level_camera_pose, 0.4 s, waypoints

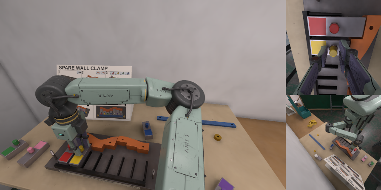R -235 410 273, -1 100 -2, 16 2 99, 25. Base. Camera 480, 0 54 84, 100 0 0
R441603318499600498516502599025 B500500500

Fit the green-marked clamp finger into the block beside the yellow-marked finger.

R441600318499600498516502599025
